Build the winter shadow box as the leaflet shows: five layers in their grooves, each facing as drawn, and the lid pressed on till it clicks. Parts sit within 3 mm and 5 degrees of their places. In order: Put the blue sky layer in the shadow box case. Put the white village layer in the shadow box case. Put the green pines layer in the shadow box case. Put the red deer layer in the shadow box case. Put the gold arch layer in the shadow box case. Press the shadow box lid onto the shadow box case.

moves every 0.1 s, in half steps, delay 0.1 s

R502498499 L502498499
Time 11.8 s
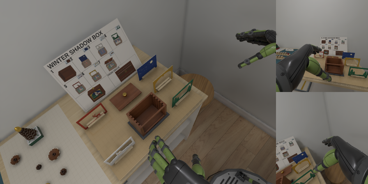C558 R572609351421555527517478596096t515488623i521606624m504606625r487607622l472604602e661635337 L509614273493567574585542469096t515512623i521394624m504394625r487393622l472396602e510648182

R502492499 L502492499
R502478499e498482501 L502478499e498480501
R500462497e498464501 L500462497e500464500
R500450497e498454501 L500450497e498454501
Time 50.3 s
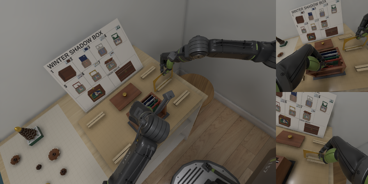C558 R506650369470594482447500585000t515539624i517551625m507544568r490540560l479540555e610620352 L488650319522592531579501439000t515462624i517448626m506455563r490457556l478458550e455632229

R501400496m500500497r500501497l500500498e484456515 L476460527500504500500t500517499i498480500m500501505r500500503l501502502
R498398490499500501500 L454468550500508500500t500526499i498478500m500501504r500501504l501502505
R492408471t502511496m500501498r499501498l500501498 L439482567499512499500t500524498i499482500m500503505r500502507l500501504
R483424444499498501500 L434492573500512500500t501517498m500500506r500500504l500501506e499472528
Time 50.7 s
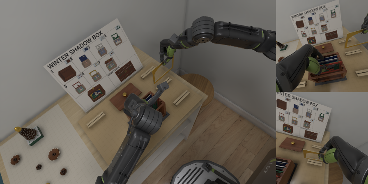C558 R507630369470594482447499585000t515539624i517551625m507544564r490541557l479540552e607612354 L483643325523593530577501436021t515480624i515432626m506456567r490458558l479460553e454627233

R478456420500498503500 L434498573500512500500m500500506r500499503e501472531
R474482406499500504500 L434498573500512500500t501502500m500499504r500500502l501500504
R472496397497500506500 L436500574500512500500t501496500r500500502
R472498397497500506500 L438510571500512500500t500492501
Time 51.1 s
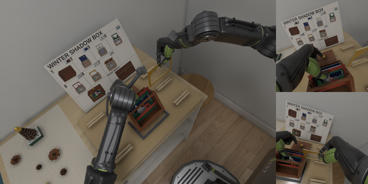C558 R502620354468593481447499585000t515539624i517551625m507545563r490542556l478541551e600609355 L469643342526593526570500429041t516497623i515424626m506457573r490458564l478461559e454621240

R471500398499500504500 L448536558501510501500t499490502m500500501r500501501
R471500401499500504500e440504492 L462562541501506501500t499491502
R474504404499498504500e439502487 L478580521t499493501r500501501
R477508415 L493578505
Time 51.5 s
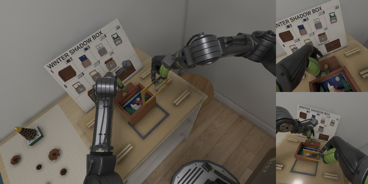C558 R496620332464591480447498585000t515539624i517550625m507545563r490542556l478541551e588610354 L458650355528593523565499424031t515487625i515424626m506457574r490459565l479461560e459620248

R483514436499498501500 L503566497
R488516460 L503544497
R498510482 L501522499
hold
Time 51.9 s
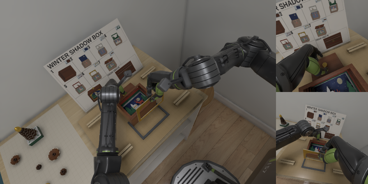C558 R492623318463590479446497584000t515539624i517550625m507545563r490542556l478541551e579612351 L457664356528593523565499424028t515483625i515424626m506457574r490460566l479461560e462626248

hold
R501498499
hold
hold
R501498499501500501500 L500480497
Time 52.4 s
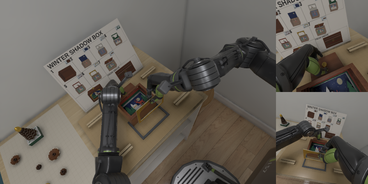C558 R492624318463590479446498584000t515539624i517550625m507545563r490542556l478541551e578613351 L458665356528593523565499424028t515483625i515424626m506457574r490460566l479461560e462626248

L499458499
R501498499 L499438501e489466506
L499428499
L501426496
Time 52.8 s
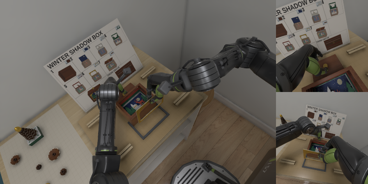C558 R492624318462590479446497584000t515539624i517550625m507545563r490542556l478541551e578613351 L457658356528593523565499424028t515483625i515424626m506457574r490460566l479461560e461622249

L507430490
L512450484
L516468482
L512486487
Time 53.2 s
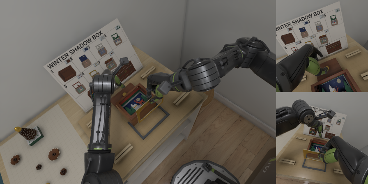C558 R492624318462590479446497584000t515539624i517550625m507545563r490542556l478541551e578613351 L458644354528593523565500424028t515483625i515424626m506457574r490460566l479461560e458617248

hold
hold
L501498499
hold
hold
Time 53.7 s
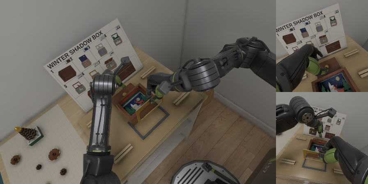C558 R492624318462590479446497584000t515539624i517550625m507545563r490542556l478541551e578613351 L459643353528593523565499424028t515483625i515424626m506457574r490460566l479461560e457617247

hold
L504496498
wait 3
Lt500501500i500498500
Lt500507501i502491501m499499511
Lt500517501i504485501m498487534
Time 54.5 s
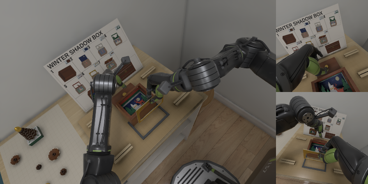C558 R492624318462590479446497584000t515539624i517550625m507545563r490542556l478541551e578613351 L460643353528593523565499424028t515483625i515423626m506457574r490460566l479461560e457617248

Rt503511497m500500499r500502500l500501500 Lt500524499i505477499m499456547
Lt500521497i506480497m501443536
Lt500513497i505487497m502453514
Li503495499m501476501
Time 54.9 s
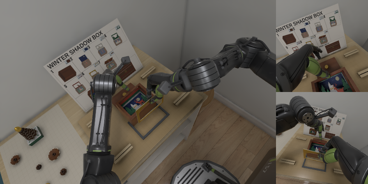C558 R492624318462590479446497584000t516539624i517550625m507545563r490543556l478542551e578613351 L460643353528593523565499424083t515506625i521399625m505418624r490460566l479461560e457617248

hold
Lm500497500
hold
hold
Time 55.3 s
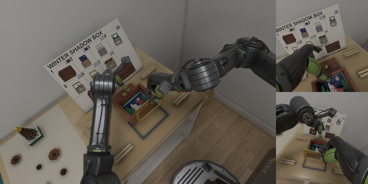C558 R492624318462590479446497584000t516539624i517551625m507545562r490543556l478542551e578613351 L460643353528593523565499424096t515512623i523394624m506394625r490460566l479461560e457617248

R518498513 L508498488497500506500t500483502i500512501m500512500
R535498529 L515498481495498514500
R556500545 L520498478492498517500t500486501i500512500m500511500
R569498558 L520498478491498519500t500490500i500511500m500512500
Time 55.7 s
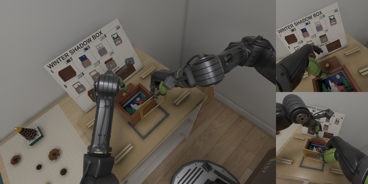C558 R496624322462590479446497584000t516539624i517551625m507545562r490543556l478542551e583613352 L461643351522595521565502424077t515497625i523406625m506404625r490460566l479461560e457617247

R575498563499500499500e610494513 L520498478492498517500t500489500i500512500m500512500
R574498564e611486506 L519502476492498517500t500488500i500512500m500512500
R574498564 L517504478491498516500t500490500i500512500m500512500
R574498562 L515508481492498515500t500491500i500512500m500512500
